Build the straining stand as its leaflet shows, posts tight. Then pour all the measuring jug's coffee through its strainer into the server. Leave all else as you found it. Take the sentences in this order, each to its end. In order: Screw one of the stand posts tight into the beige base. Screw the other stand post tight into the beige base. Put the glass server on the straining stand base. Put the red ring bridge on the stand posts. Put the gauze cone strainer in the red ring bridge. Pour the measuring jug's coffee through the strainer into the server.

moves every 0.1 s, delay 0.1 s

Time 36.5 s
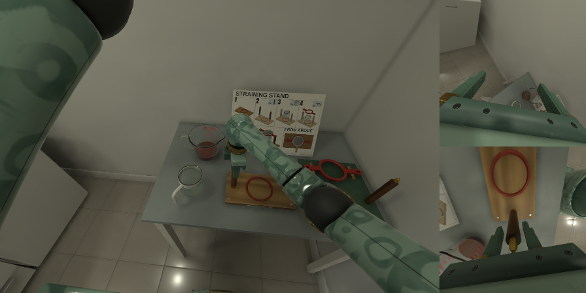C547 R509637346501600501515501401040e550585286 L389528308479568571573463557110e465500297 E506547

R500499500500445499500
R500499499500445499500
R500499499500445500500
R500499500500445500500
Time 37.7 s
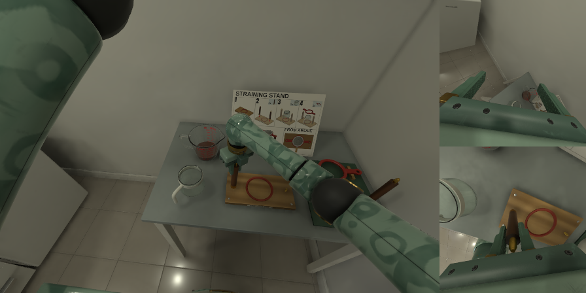C547 R509637345502600501586498551024e554581289 L389528308479568571573463557110e465500297 E506547

R500500500500552500500
R500500500500556501500
R500500500500557501500
R500500500500556501500
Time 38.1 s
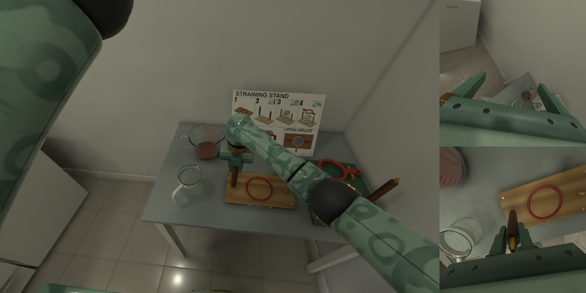C547 R509637346502600501597498475024e553582288 L389528308479568571573463557110e465500297 E506547

R500500500500556501500
R499500500500556501500
R499500500501556501500
R499500500501557501500
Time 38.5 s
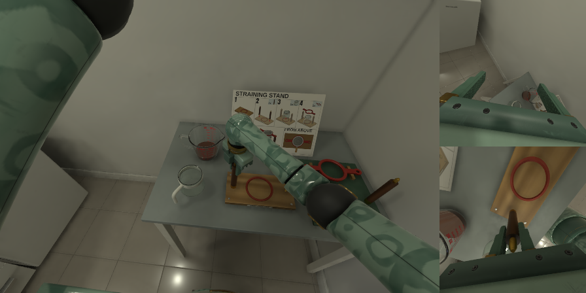C547 R509637346502600500550499413024e551583287 L389528308479568571573463557110e465500297 E506547

R499501500501557501500
R499501500501556501500
R499501501501556501500e498504497
R499501501501556501500
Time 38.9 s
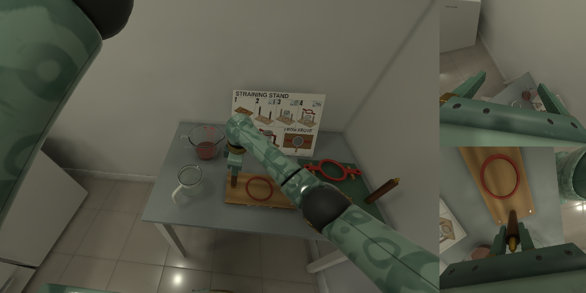C547 R509637345502600500471501404024e549585286 L389528308479568571573463557110e465500298 E506547

R499501501501556501500
R500501501501556501500
R500501501501556500500
R500502501501556500500
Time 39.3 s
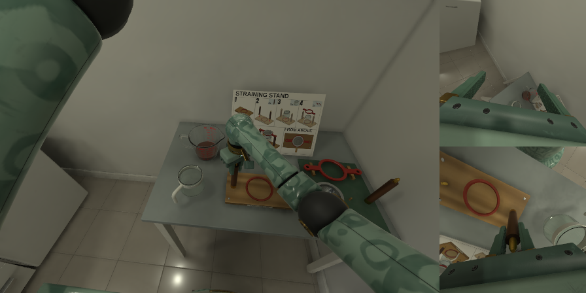C547 R509637345502600500411502454024e547587285 L389528308479568571573463557110e465500298 E506547

R500502501501556500500
R501502500501550500500
R500502499500543500500
R500502499500537500500
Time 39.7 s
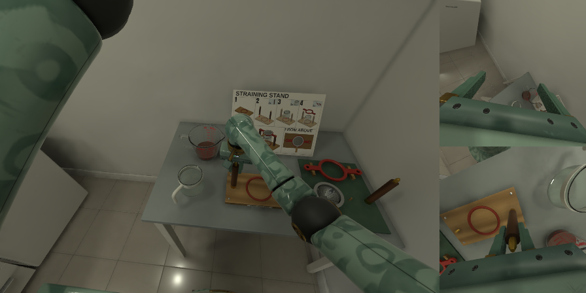C547 R509637346502600501402501518024e544588282 L389528308479568571573463557110e465500297 E506547

R500502499500536500500
R500502499500533500500e496502497
R500502499500530500500
R500501499500527500500
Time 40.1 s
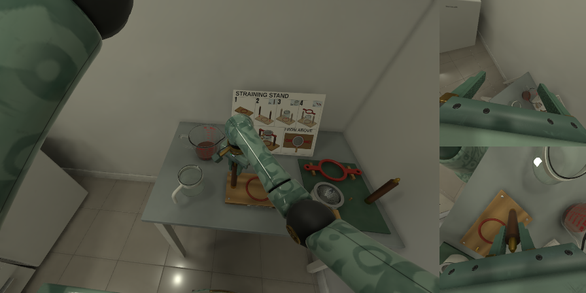C547 R509637346502600501425501567025e541589281 L389528308479568571573463557110e465500297 E506547

R500501499500522500500
R501501499500514500500
hold
hold
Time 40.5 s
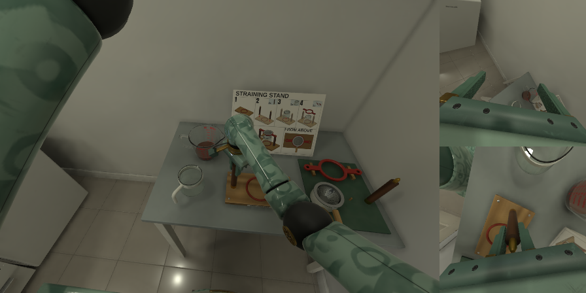C547 R508637346502600501444500583024e539589280 L389528308479568571573463557110e465500297 E506547

R501501500500501500516
hold
hold
hold
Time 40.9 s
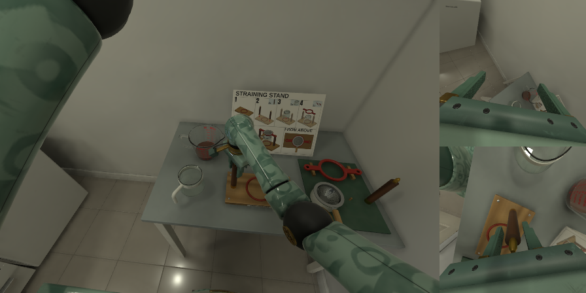C547 R509637346502600501446500584040e539589280 L389528308479568571573463557110e465500297 E506547

R499497499
R499486499e501498501
R501472500e503495504
R507462504501501502500e505494506
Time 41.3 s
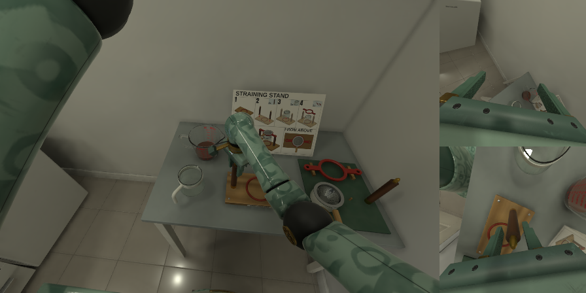C547 R508633345502600501446500584040e539589280 L389528308479568571573463557110e465500297 E506547

R516460508501503505500e512493509
R529473515502507509500e524497508
R539488521504510513500e534501505
R545500523505511514500
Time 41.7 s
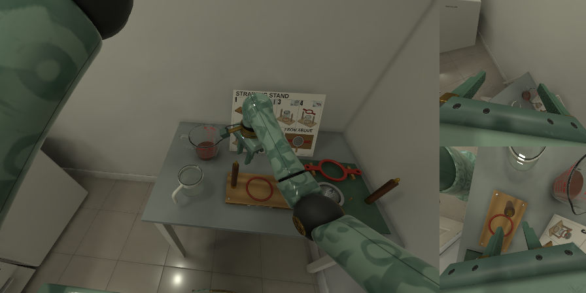C547 R517621350493600504452493587040e545587283 L389528308479568571573463557110e465500297 E506547

R547502523505511514500
R546505519504512515500
R547506517503514516500
R548508514501517518500
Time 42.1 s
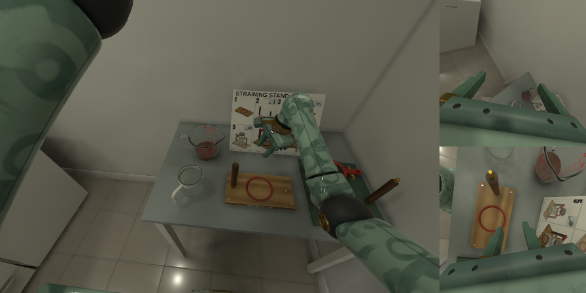C547 R536622359473596512470480593040e559588283 L389528308479568571573463557110e465500297 E506547

R548508512499519519500
R549508508498520520500
R549506506498521521500
R549501501497522521500
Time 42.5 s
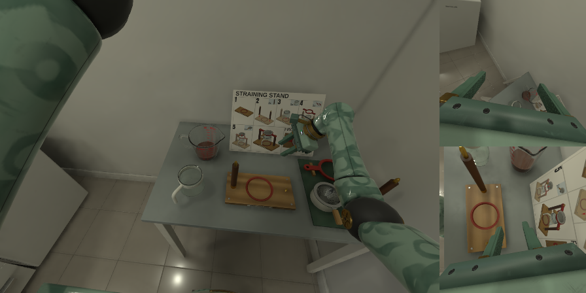C547 R556626364452585520502478598040e571588282 L389528308479568571573463557110e465500297 E506547

R548495496497524521500
R547488491496525521500
R541483487496524520500
R531484488497519515500
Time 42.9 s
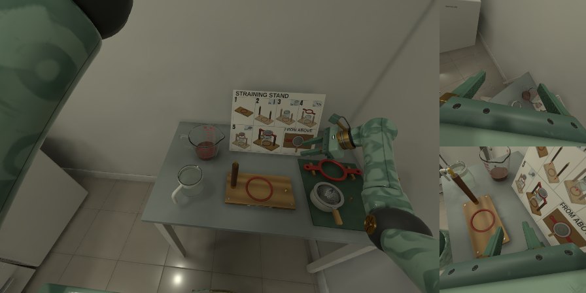C547 R575623362437569535541490591040e581589277 L388528308479568571573463557110e465500297 E506547

R519490491498512510500
R508495496499506505500
hold
R499499500
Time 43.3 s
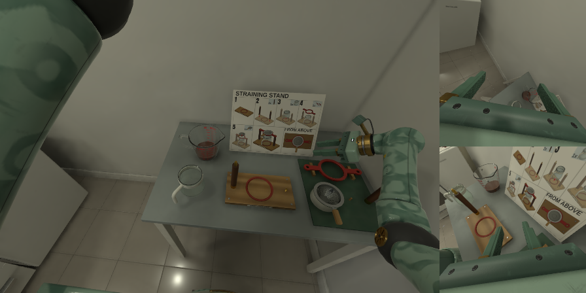C547 R582620359435562544555499583040e585593271 L388528308479568571573463557110e465500297 E506547

hold
B500499500
B500492501
B499481501
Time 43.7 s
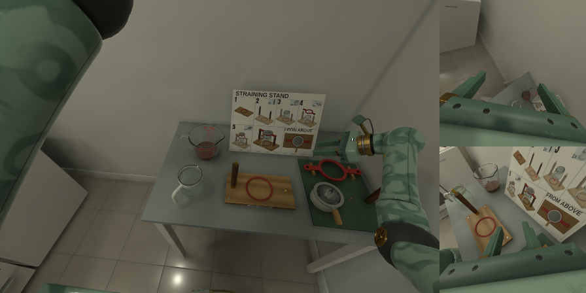C547 R582619359435563544555499583040e585593271 L389528308479568571573463557110e465500297 E506547

B498470502
B498466502
B499470502
B499481501
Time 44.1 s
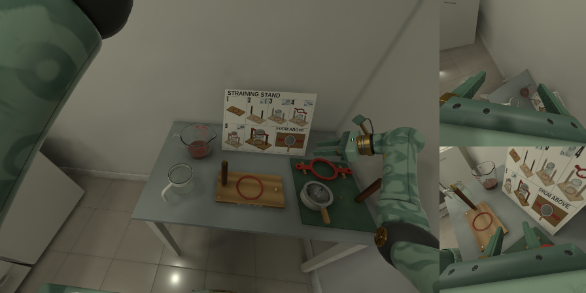C547 R582620359435562544555499583040e582593271 L388527308479568571573463557110e462500298 E506547

hold
hold
hold
hold
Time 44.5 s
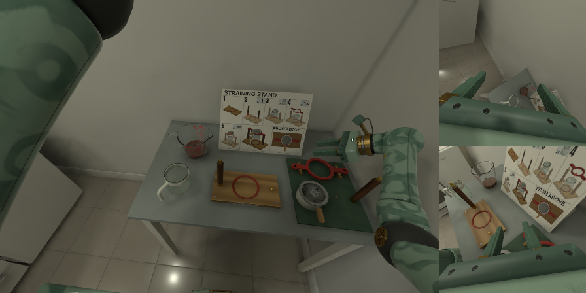C547 R582619359435563543555499584040e586593271 L389528308479568570573463557110e466500297 E506547

hold
hold
hold
hold
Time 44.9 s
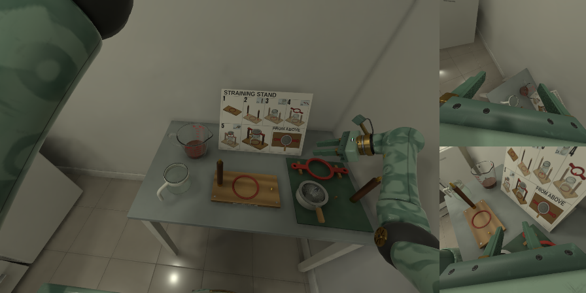C547 R582620359435563543555499584040e585593271 L388528308479568571573463557110e465500297 E506547

hold
hold
R505493498499498494515
R511486497497495487500
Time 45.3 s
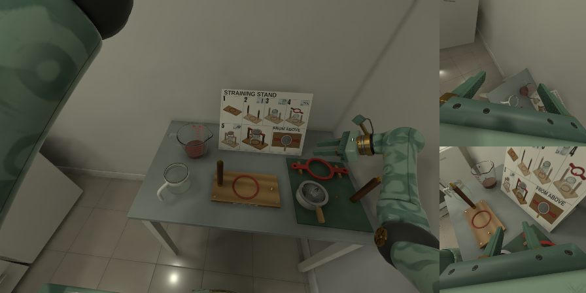C547 R582620359435563543555499584040e585593271 L388528308479568571573463557110e465500297 E506547

R520483493496492481500
R528487487495491478500
R535491483494489476500
R538496479493488477500
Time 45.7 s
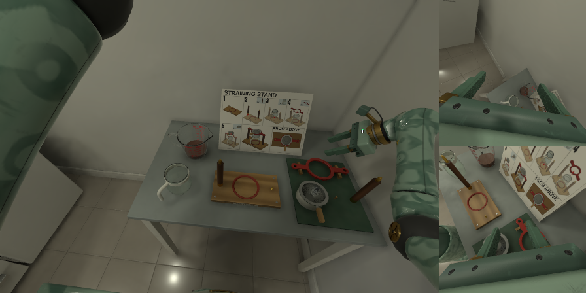C547 R592614355452581533543489589055e590588272 L389528308479568571573463557110e465500297 E506547

R541501477492488478500
R544503475492488478500e515490497
R546506473491488480500e513492495
R545509472491488482500
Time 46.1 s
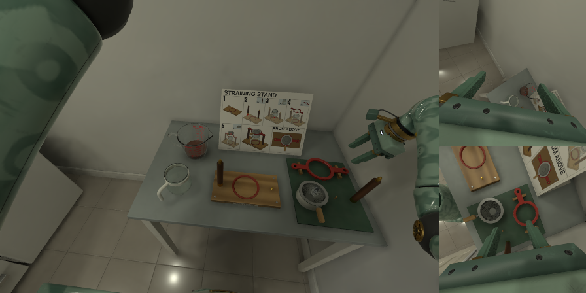C547 R610614346476596517523488597055e598583272 L389528308479568571573463557110e465500297 E506547

R543510473491489483500
R540509474492490484500
R530506481494492489500
R518503489496495493500
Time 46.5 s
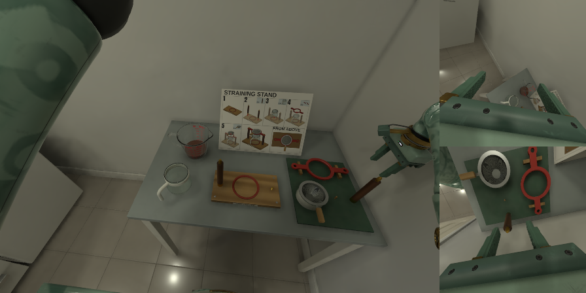C547 R627618335497600503506497600055e603581268 L389528308479568571573463557110e465500297 E506547

R508501495
hold
hold
hold
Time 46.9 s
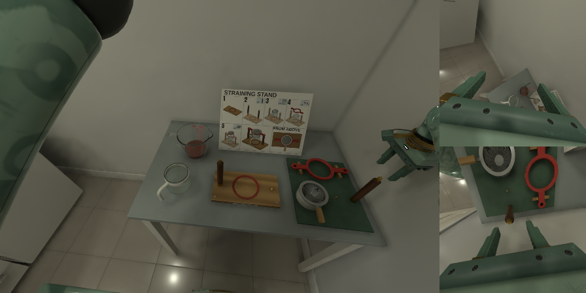C547 R631619333501600501503499600055e605580267 L389528308479568571573463557110e465500297 E506547

hold
hold
R500511497499500500500
R500523494
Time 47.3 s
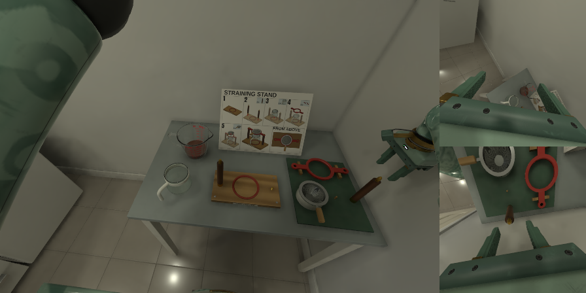C547 R631619334501600501503499600055e605580267 L389528308479568571573463557110e465500297 E506547

R499531494
R500531497
R500532498
R500530499500500500500
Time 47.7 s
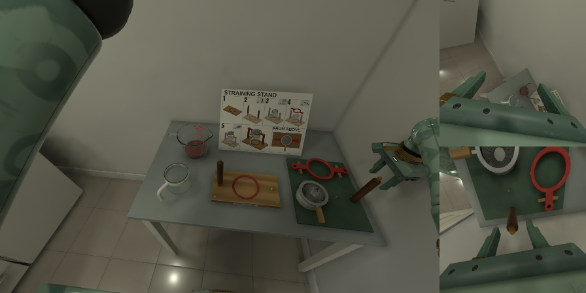C547 R630630332501600499503500600055e604583265 L389528308479568571573463557110e465500297 E506547

R500525499
R500517500
R500508500
R500503499
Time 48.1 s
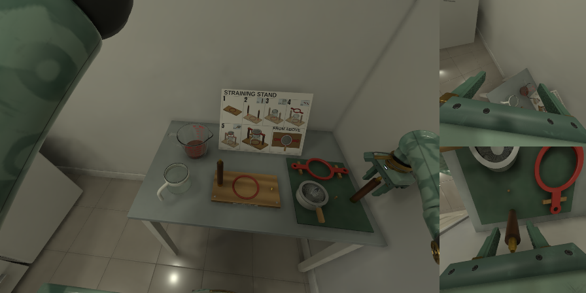C547 R630640332501600499503501600055e603585265 L389528308479568571573463557110e465500297 E506547

hold
R500499500500500500460
R500499500500500500460
R500499500500500500460
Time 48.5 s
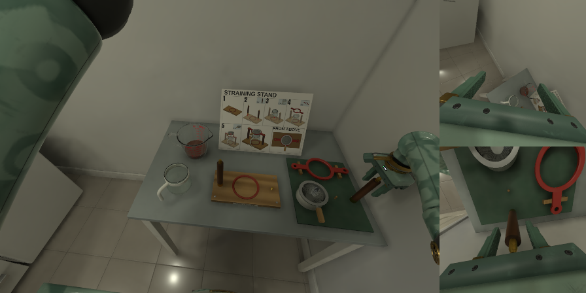C547 R630641332501600499503501600038e603585265 L388528308479568571573463557110e465500297 E506547

R500499499500500500476
hold
hold
hold
